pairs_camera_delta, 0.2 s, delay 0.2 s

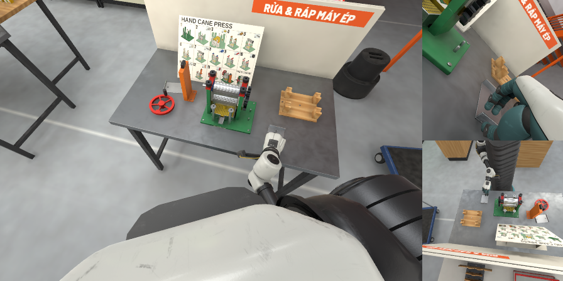R 264 18 799, 30 18 94, 27 -96 10, 18, tips 15 30 124, 23 63 126, 6 63 126, -10 40 66, -21 39 60. Base. Camera 733, 0 -49 -87

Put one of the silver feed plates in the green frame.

position x=+0 y=+4 z=+6 rotation rx=+0.0 ry=-0.1 rz=+0.0 grip=-1 thumb thumb_x=+0 thumb_y=+2 thumb_z=+0 index index_x=+0 index_y=-3 index_z=+0 middle middle_x=+0 middle_y=-2 middle_z=+0 ring ring_x=+0 ring_y=+0 ring_z=+0 little little_x=+1 little_y=+0 little_z=-1 | base forward=+0 left=+0 turn_left=+0.0
